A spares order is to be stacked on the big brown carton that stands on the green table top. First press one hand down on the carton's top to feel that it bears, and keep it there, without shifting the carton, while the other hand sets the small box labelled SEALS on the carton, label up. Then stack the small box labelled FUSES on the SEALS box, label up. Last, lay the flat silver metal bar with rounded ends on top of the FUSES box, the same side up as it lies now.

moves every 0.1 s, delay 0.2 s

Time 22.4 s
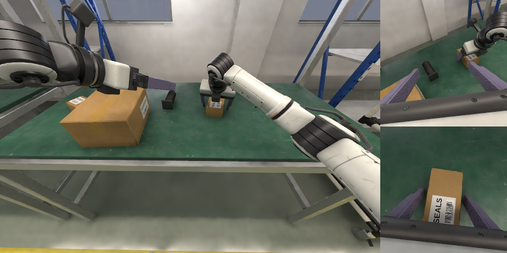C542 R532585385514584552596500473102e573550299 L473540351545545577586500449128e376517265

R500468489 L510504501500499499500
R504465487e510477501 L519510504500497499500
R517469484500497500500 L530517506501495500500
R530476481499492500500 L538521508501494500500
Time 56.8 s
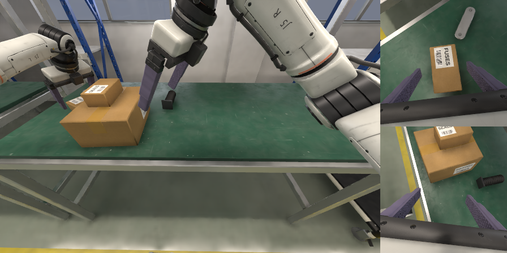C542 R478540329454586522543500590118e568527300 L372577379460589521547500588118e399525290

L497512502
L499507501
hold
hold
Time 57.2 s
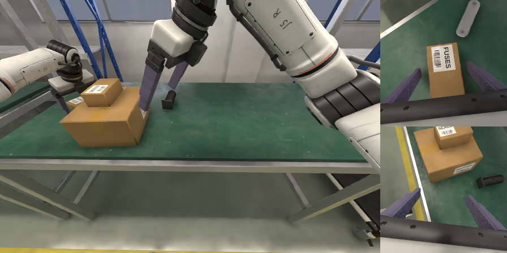C542 R478540329454586522543500590118e568527300 L371584380460589521548500588118e399527291

L500499500500500500460
L500499500500500500460
L500500500500500500460
L500500500500500500460
L500500500500500500460
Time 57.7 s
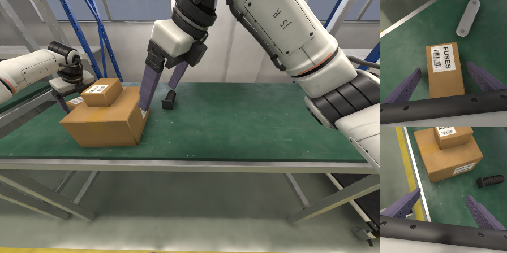C542 R478540329454586522543500590118e568527300 L371584380460589522548500588091e399527291

L500500500500500500460
L500500500500500500460
L500500500500500500460
L500500500500500500490
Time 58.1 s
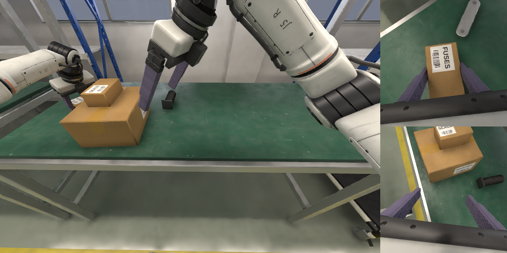C542 R478540329454586522543500590118e568527300 L371584380460589522548500588075e399527291

L500500500500500500490
L500500500500500500490
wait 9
L500488499
L501475499500501500500
L502464500500506500500
R500500500 L502459501500512500500
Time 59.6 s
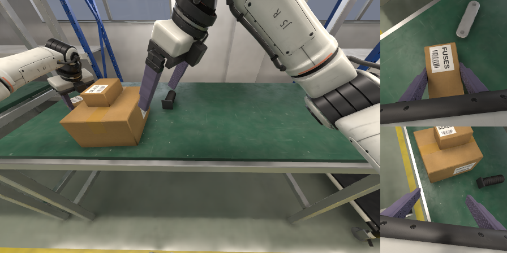C542 R478540329454586522543500590118e568527300 L371579380460589522548500588075e399525290

L502457501500516500500
L504457500500517500500
L505458500500518500500
L506458499500518500500
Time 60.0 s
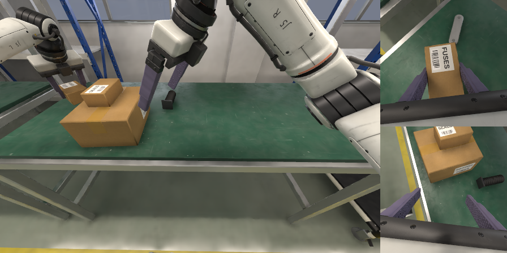C542 R478540329454586522543500590118e568528300 L372560381466589530566500575075e397517287

L510460497500517500500
L517462495500518500500
L524468491500518501500
L530474488500518500500
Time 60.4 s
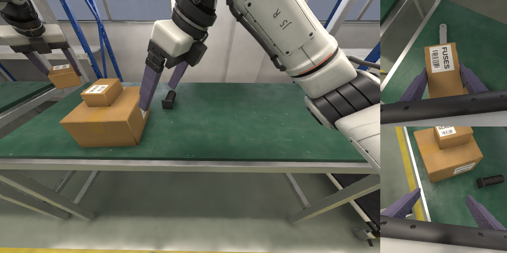C542 R478541329454586522543500590118e568527300 L377542379476589538585500553075e396510284

L535481485500518500500e487492486
L538488484499518500500
L540495483499518499500
L541498483499517499500
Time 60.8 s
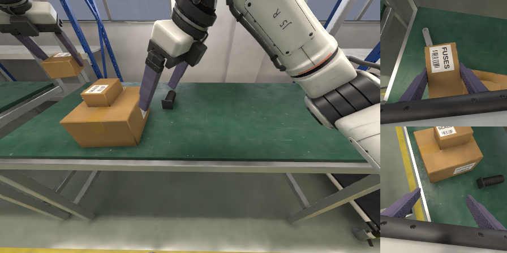C542 R478540329454586522543500590118e568528300 L392534373486589544596501528075e390507277

L542500482500514499500
L543501481500510499500
L540503482499506500500
L535505485
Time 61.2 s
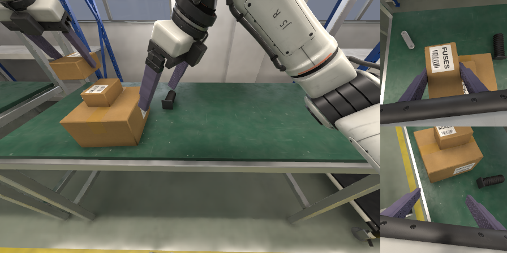C542 R478541329454586522543500590118e568528300 L410533365497589546600500506075e386509274

L524508490
L512510495
L504507498
L501502499500500499500
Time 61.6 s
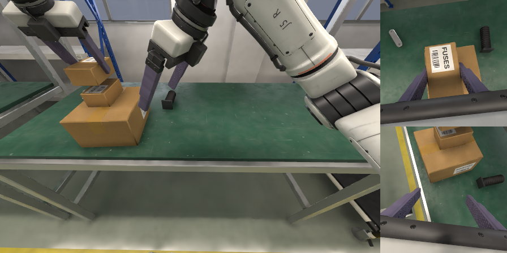C542 R478541329454586522543500590118e568528300 L421536360497589545600501504075e385509274

hold
hold
L500506500
L500512499
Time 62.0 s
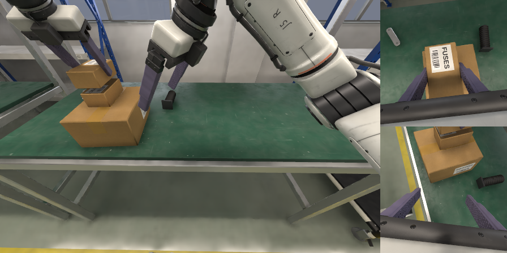C542 R478541329454586522543500590118e568528300 L422537360498589545600500504075e385510274

L500511499
L500507500500500500533
L500504500
hold
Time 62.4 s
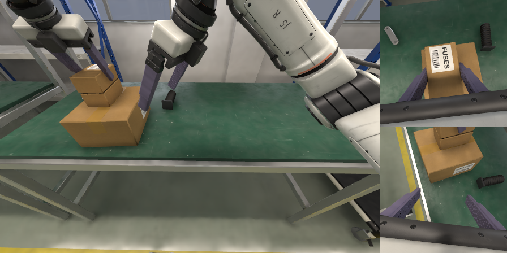C542 R478541329454586522543500590118e568528300 L422541360498589545600500504075e384512273

hold
hold
hold
hold
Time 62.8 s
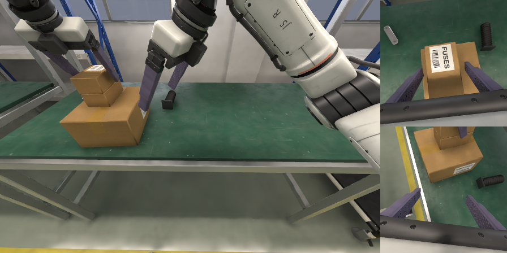C542 R478541329454586522543500590118e568528300 L421542360498589545600500504108e383512273

hold
L500488499
L500476498e507485500
L501466498
L498462500500499500500
L487469508502498501500
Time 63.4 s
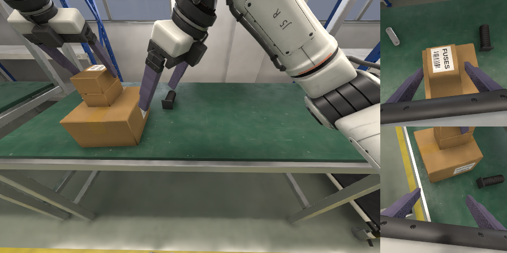C542 R478540329454586522543500590118e568527300 L421535360498589545600500504108e386507273

L474479517504497502500
L464492525506495502500
L459502530508493502467
L456507531508493502500
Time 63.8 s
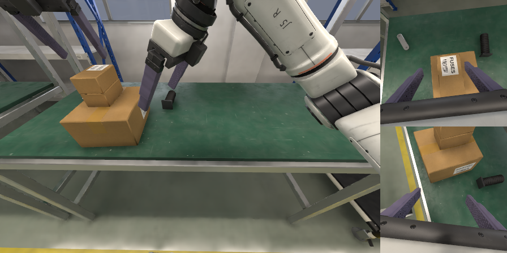C542 R478540329454586522543500590118e568527300 L412523366494587550600501509108e389504275

L457509531508493503500
L458514531509493503500
L460519531509493503500
L462524529509493502500
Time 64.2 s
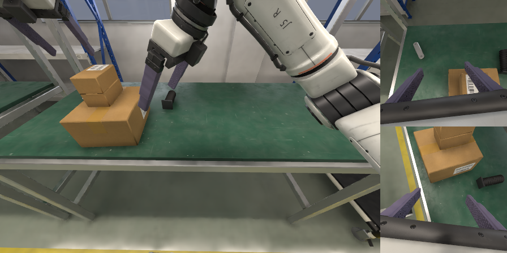C542 R478540329454586522543500590118e568527300 L395526378487581557598503519100e388508276

L465528528509493502500
L467532526509493503500
L470536524509493503500
L473539523509493502500
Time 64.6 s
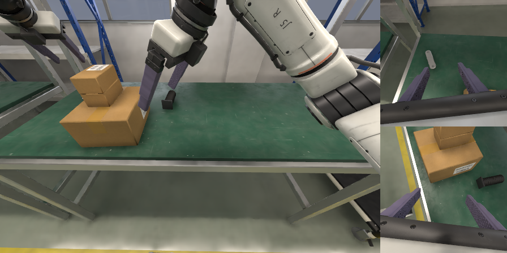C542 R478540329454586522543500590118e568527300 L378537391477573565595503530075e386516277

L476540522509493502500
L478541521509493503500
L478541520509493503500e503518507
L481538518508494502500
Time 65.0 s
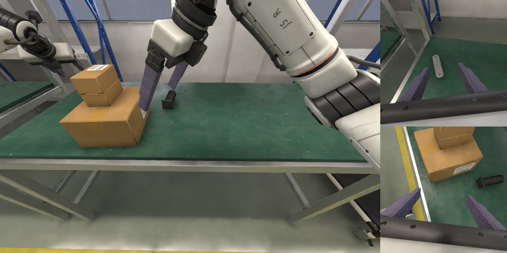C542 R478540329454586522543500590118e568527300 L366554401467563570591503540075e385525280

L485532514506496501500
L489524510505497501500
L493515507504497501500
L496507504
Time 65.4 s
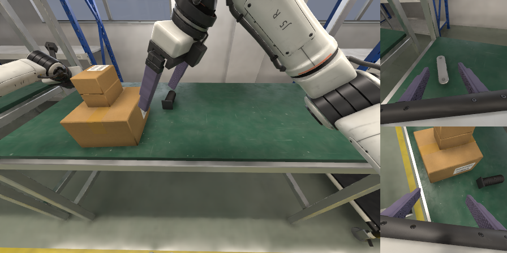C542 R478541329454586522543500590118e568528300 L358570407460555573588501548075e388532283

hold
hold
hold
L497510503
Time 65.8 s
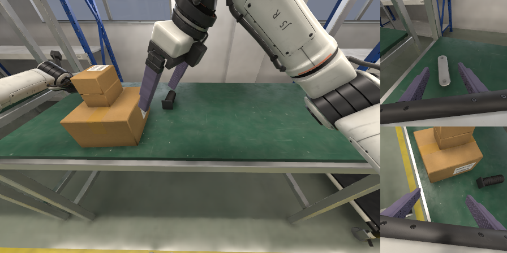C542 R478541329454586522543500590118e568528300 L357572409458553574587500550075e389533284

L494519506
L493523508
L493523508
L495519506
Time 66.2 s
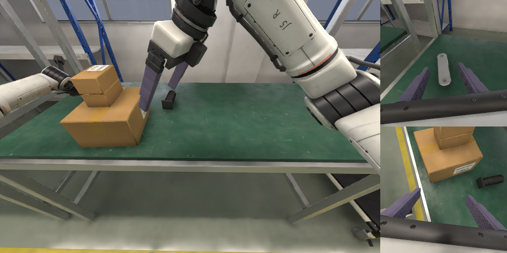C542 R478541329454586522543500590118e568528300 L354579411458553574587500550075e393537287

L497513504
L498505502
hold
L499500500
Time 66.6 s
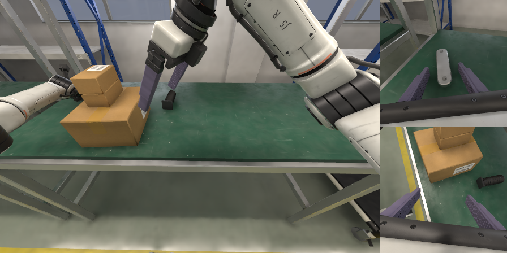C542 R478541329454586522543500590118e568528300 L353585413458553574587500550075e398541290

L500500500500500500460
L500500500500500500460
L500500500500500500460
hold
L500500500500500500460
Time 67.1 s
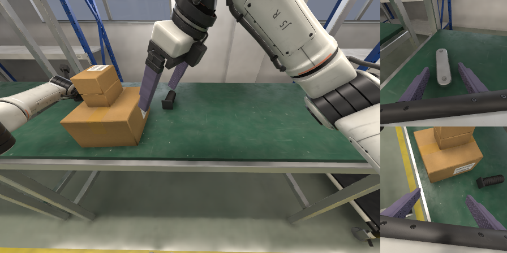C542 R478541329454586522543500590118e568528300 L353585413458553574587500550069e398541290

L500500500500500500463
hold
hold
hold
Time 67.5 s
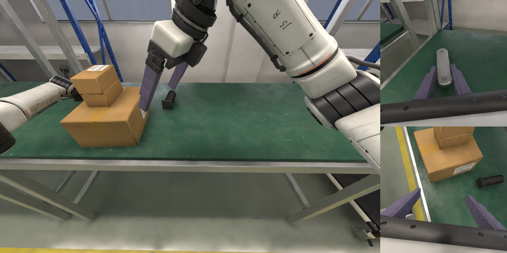C542 R478541329454586522543500590118e568528300 L353585413458553574587500550036e398541291

hold
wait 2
L501493499
L501484498
L500475497
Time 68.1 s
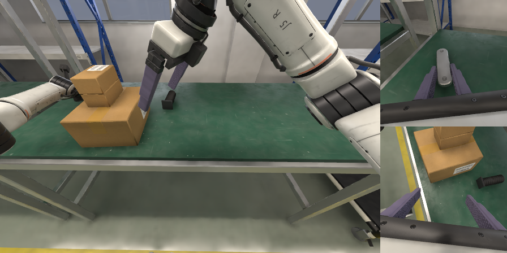C542 R478541329454586522543500590118e568528300 L353584413458553574587500550036e397540290

L502471497
L501472497
L501476498
L501483498
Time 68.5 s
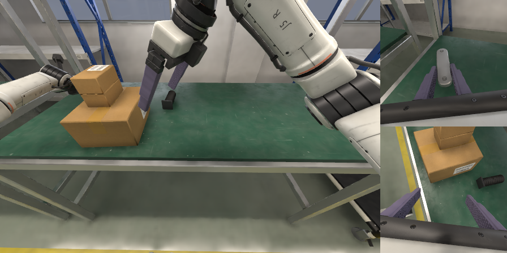C542 R478541329454586522543500590118e568528300 L353573412458553574587500550036e393535288

L501489499
L500494500
hold
hold
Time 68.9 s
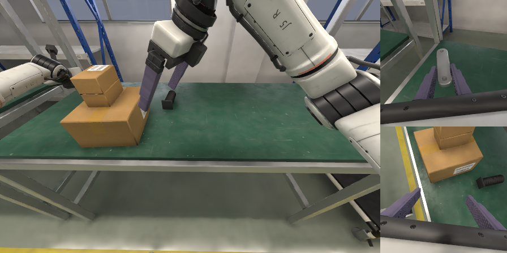C542 R478541329454586522543500590118e568528300 L354568411458553574587500550036e393532287

L503490498500501500500
L506480495500503500500
L508468491500505500500
L511461488501506500500
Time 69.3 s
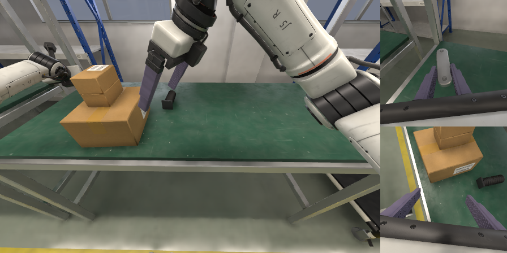C542 R478541329454586522543500590118e568528300 L355563410459553574588500548036e391530285

L515456484501507500500
L520456480500507500500e483481479
L524459477500507500500
L527464474500507500500
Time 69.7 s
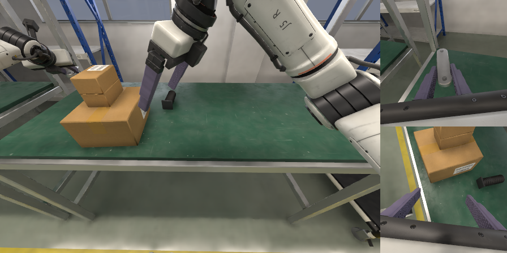C542 R478541329454586522543500590118e568528300 L363543402468553579593500538036e383523276

L530469471500507500500
L533473470500508500500
L536477469500508500500
L537481467500507500500
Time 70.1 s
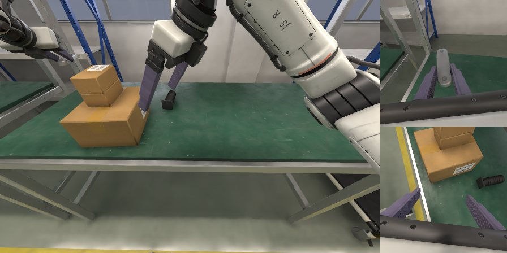C542 R478541329454586522543500590118e568528300 L375531391476552582596500528036e376520266

L537481467500507500500
L537482467499507500500
L538483467499507499500
L538485467500508500500e495495486
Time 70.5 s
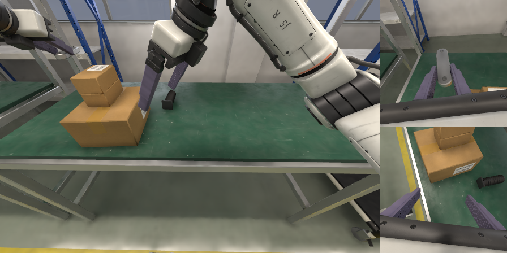C542 R478541329454586522543500590118e568528300 L393522374486553584599501516036e372519259

L536491470500507500500
L534498474500506499500
L532505478499504500500
L529509480499503500500
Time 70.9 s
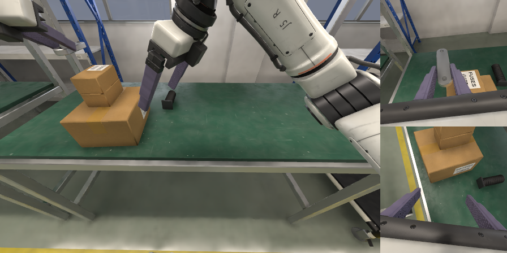C542 R478541329454586522543500590118e568528300 L407518363493552585600500508036e370518254

L527512483
L522514486
L517511491
L511508494
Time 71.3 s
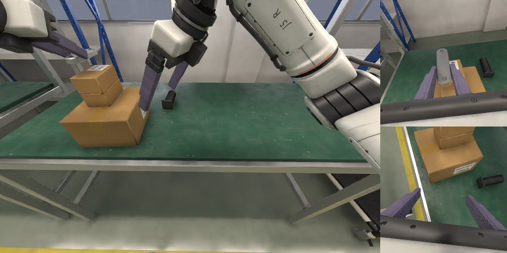C542 R478541329454586522543500590118e568528300 L419523355495553585600501505036e369518254

L506504497
hold
hold
hold
